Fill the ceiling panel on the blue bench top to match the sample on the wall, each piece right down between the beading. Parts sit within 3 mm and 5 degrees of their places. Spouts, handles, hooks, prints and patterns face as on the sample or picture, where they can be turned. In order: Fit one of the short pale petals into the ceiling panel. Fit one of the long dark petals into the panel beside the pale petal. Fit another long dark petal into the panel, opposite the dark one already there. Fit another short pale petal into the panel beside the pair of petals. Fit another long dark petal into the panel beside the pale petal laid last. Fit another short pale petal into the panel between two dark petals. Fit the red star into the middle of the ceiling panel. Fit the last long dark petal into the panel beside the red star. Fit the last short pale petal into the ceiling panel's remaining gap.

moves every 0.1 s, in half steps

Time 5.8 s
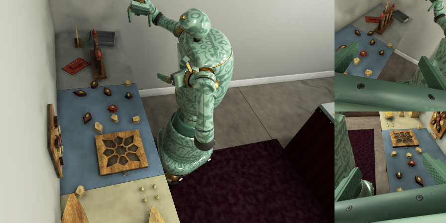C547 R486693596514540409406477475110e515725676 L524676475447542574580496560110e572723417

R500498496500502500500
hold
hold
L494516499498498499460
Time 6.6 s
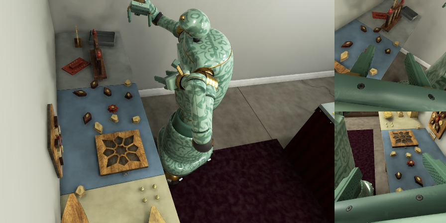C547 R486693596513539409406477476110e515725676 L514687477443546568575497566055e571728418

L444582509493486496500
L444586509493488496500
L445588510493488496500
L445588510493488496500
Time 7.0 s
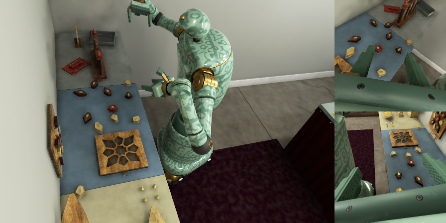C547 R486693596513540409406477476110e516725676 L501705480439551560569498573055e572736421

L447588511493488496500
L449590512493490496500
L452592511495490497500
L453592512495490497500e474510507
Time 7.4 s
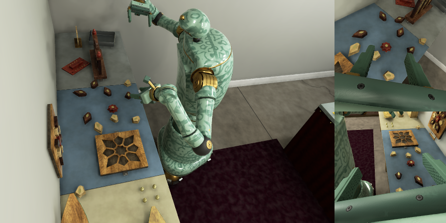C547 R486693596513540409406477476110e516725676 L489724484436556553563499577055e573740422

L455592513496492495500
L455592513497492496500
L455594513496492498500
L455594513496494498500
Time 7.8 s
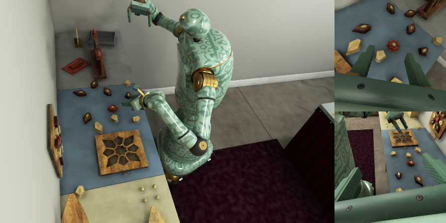C547 R486693596513540409406477476110e516725676 L478743488435559548559500581055e571746425

L457592514496494498500
L460592516
L462592517498496499500
L465590516498496499500
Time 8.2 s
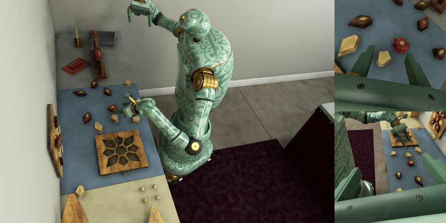C547 R486693596513540409406477476110e516725676 L470760492434560546557500582055e567755431

L468582515
L476568512
L483552507
L491536504
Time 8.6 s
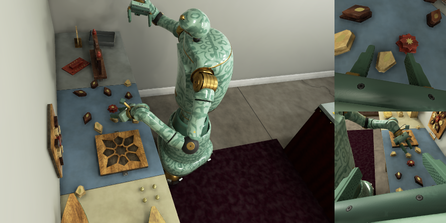C547 R486693596513540409406477476110e516725676 L464776496434560545556501583055e564762438

L496522500
L498512499
hold
hold
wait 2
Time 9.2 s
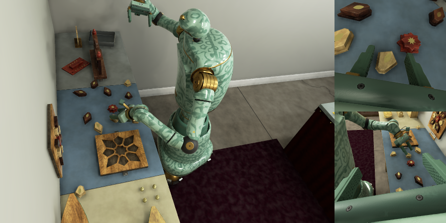C547 R486693596513539409406477476110e516725676 L463778496434560545556501583055e564763439

L505502496
L505504494
L505504494
hold
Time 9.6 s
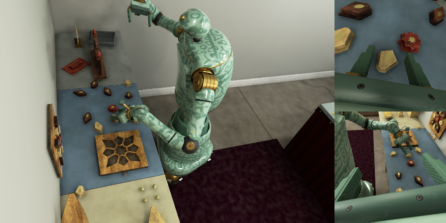C547 R486693596513539409406477476110e516725676 L463778496434560545556501583055e565763439

hold
L500512500500498500500
L495524504500496500500
L495526504500496500500
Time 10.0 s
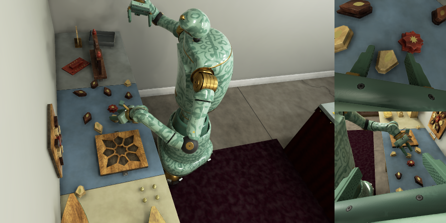C547 R486693596513539409406477476110e516725676 L462781497433560543555501584055e564764440

L500524500502496501492
L501518498
L502510496
hold
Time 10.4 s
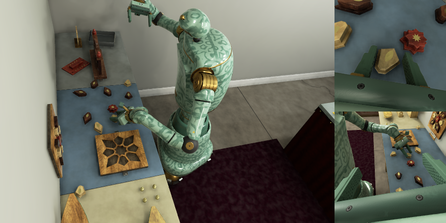C547 R486693596513539409406477476110e516725676 L462784497432560543554500584047e565766442

hold
L504502497500500500460
L504502497500500500460
L502502496500500500490
L502502496500500500490
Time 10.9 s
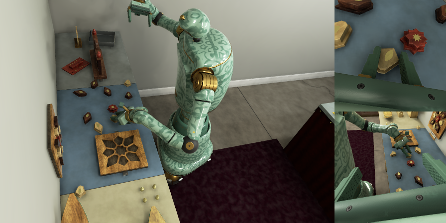C547 R486693596513539409406477476110e516725676 L462784497432560543553500585034e565766442

L504502497500500500490
hold
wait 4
L501488498
L503470495500502500500
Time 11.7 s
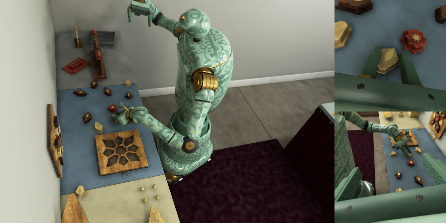C547 R486693596513539409406477476110e516725676 L462783497432560543553500585034e565765441

L509458478500506500500
L515456458500510500500
L522462430502516501500e501460462
L529474409502522501500e515452458
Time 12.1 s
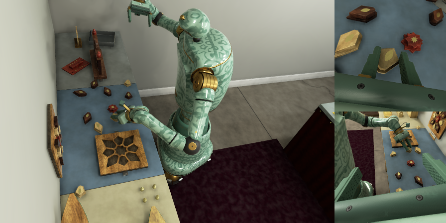C547 R486693596513539409406477476110e516725676 L464774491435560546558501581034e567758434

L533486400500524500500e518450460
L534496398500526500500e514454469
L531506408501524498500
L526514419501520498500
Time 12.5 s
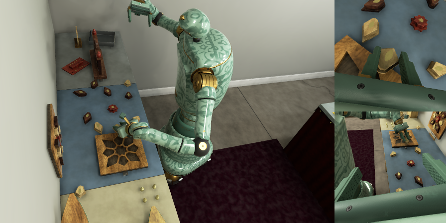C547 R486693596513539409406477476110e516725676 L471771468446561558574501568034e574747426

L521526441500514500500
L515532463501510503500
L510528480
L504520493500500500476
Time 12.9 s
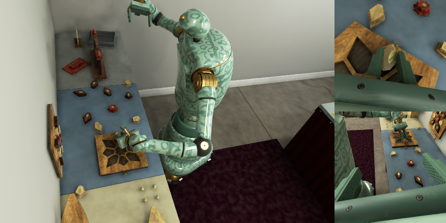C547 R486693596513539409406477476110e516725676 L473777459450560563579501562024e575746425

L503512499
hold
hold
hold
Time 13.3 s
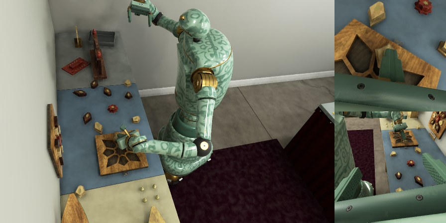C547 R486693596513539409406477476110e515725676 L473778459450560562578501562000e575746425

L504496497
L504490497502498501540
L504486497506492501540
L504488497511484501540
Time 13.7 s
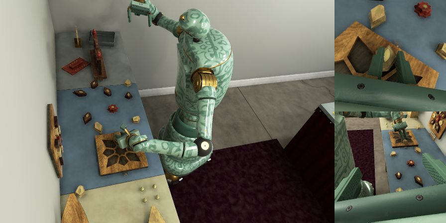C547 R486693596513539409406477476110e515725676 L473776459448559562577500564037e576746425

L504490497513476500518
L501492498516474499500
L501494498518474500500
L502498496515476501500
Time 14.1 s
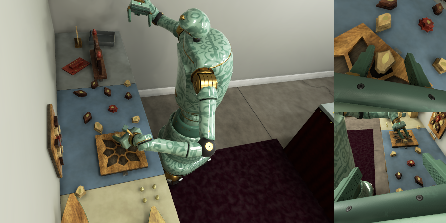C547 R486693596513539409406477476110e516725676 L473773459437552557563492577055e581749427

L504502497511482501500
L504502497506490501500
L502502496504496500500
hold
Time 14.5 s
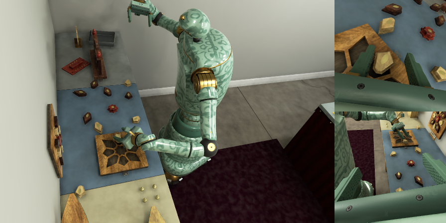C547 R486693596513539409406477476110e515725676 L473773459431549554556488582055e584751428

L504504497
hold
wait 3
L505504498
hold
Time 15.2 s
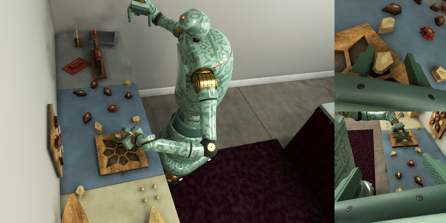C547 R486693596513539409406477476110e515725676 L473773459432549554556487582055e584751428

hold
hold
L498516499493498496500
L494528499488496494500
R504500497 L496530500489496495500
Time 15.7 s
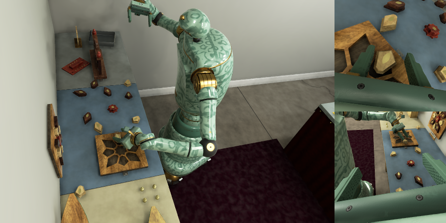C547 R486693596513539409406477476110e516725676 L472776459432553551554490583055e583750428

L498526499493498496492
L502518496
L505512496
L504508497
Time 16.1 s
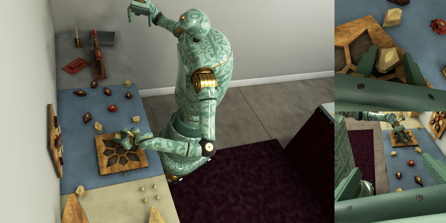C547 R486693596513539409406477476110e516725676 L471780459432556548554492584047e582751428

hold
hold
L504502497500500500460
L504502497500500500460
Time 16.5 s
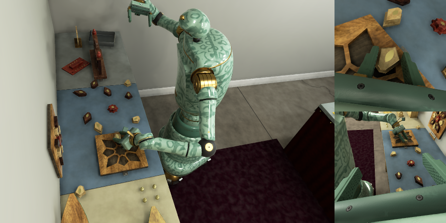C547 R486693596513539409406477476110e516725676 L471780460432556548553492584042e582751428

L505502496500500500490
L505502496500500500490
L504502497500500500490
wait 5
L504496497
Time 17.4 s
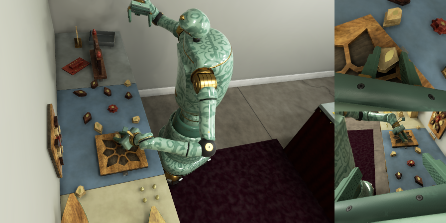C547 R486693596513539409406477476110e516725676 L471780460432556548553492584034e582751428

L504490497
L506486496498506499500
L507486495493512496500
L508492493488520494500
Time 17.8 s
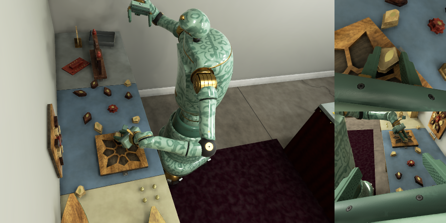C547 R486693596513539409406477476110e516725676 L472777459435558550557493582034e581748426

L511500492484528492500
L512506490481530493500
L514510491481530493500
L511510492485524494500
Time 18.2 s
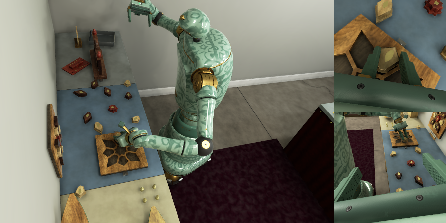C547 R486693596513539409406477476110e516725676 L473777458450568554573500568034e574741423

L507508495491516495500
hold
L505502498498502499500
L505502498
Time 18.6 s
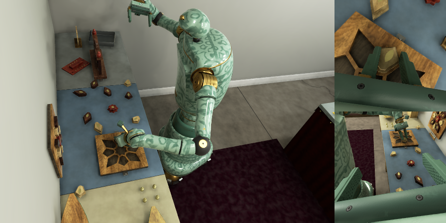C547 R486693596513539409406477476110e516725676 L474778458456572554578501562034e572740422

hold
hold
L503508499
L501512498
L501514498
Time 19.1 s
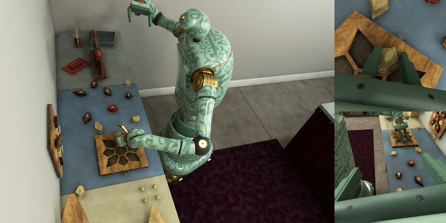C547 R486693596513539409406477476110e516725676 L473779458456572554578501562034e572741423

L503514499
L504518500
L503518499
L504512497
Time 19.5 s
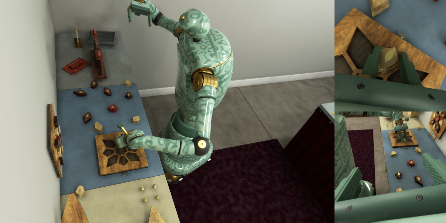C547 R486693596513539409406477476110e516725676 L473782458456572554578501562034e571742423

L504508497
hold
hold
L504506497500500500510
L504506497500500500509
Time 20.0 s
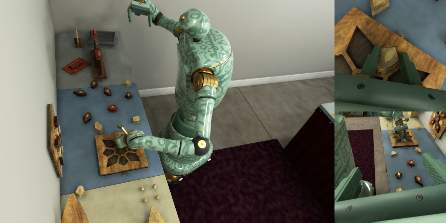C547 R486693596513539409406477476110e516725676 L473782458456572554578501562044e571742423

hold
hold
L504492497
L504474497
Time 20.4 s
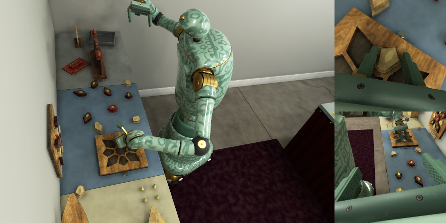C547 R486693596513539409406477476110e516725676 L473781458456572554578501562043e571742423

L496464512502500501500
L486466536504504502500
L475474561504508502513
L466482579504510502500
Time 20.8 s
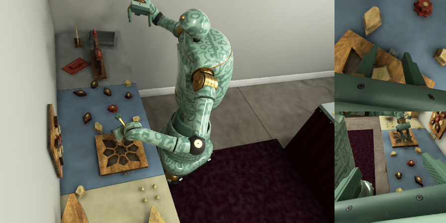C547 R486693596513540409406477476110e516725676 L468774469457570557580501560056e567742424

L461486590504510502500
L458490591505510503500e414538546
L458494591505510503500e414536553
L460498592505510503500
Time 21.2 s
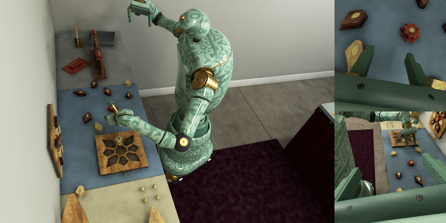C547 R486693596513540409406477476110e516725676 L458772489461568562585500553056e552749432

L461498590504510505500
L461500590504510505500
L460502592505510503500
L461502590505510503500
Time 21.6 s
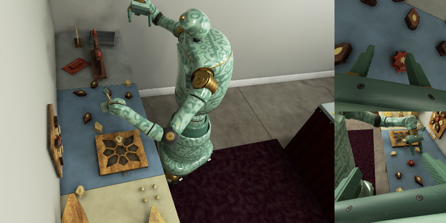C547 R486693596513540409406477476110e516725676 L449771510465565568589500546056e538752442

L458502591505510503500
L458504591505510503500
L461506590504510502500e429498590
L461508590504510502500
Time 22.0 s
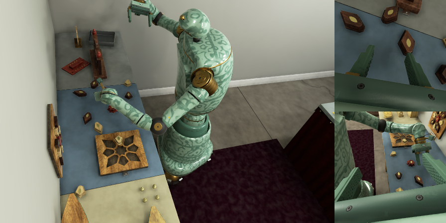C547 R486693596513540409406477476110e516725676 L441772528469562572592500540056e524753457

L459510589505508503500
L459512589505508503500
L463512585505508503500
L467514577505508503500
